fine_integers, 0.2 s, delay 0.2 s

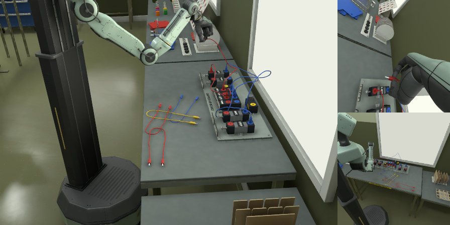R 494 528 238, 22 -2 -98, 8 100 0, 0, tips 21 43 128, 26 67 131, 8 54 76, -14 51 67. Base. Camera 1142 -1300 906, -38 77 -51, 91 42 -4
49435,52755,23801,1091,29166,-171,0,2102,4275,12795,2630,6661,13055,812,5369,7587,-1355,5148,6708,0,0,0

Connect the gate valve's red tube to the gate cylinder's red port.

55431,44097,23526,1851,27883,-371,0,2515,5841,12071,2760,5162,12143,810,5371,7578,-1356,5150,6700,2,0,-1
